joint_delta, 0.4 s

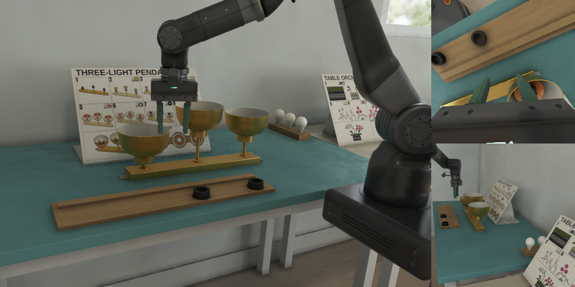R joints -61 41 73 0 66 80, 386 453 161, 1 0 -100, 32 95 0, 51. Torso joints 379. Base. Camera -500 825 416, 83 -47 -29, -47 -88 6

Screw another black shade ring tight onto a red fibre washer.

R464491606502404150500 B500500500
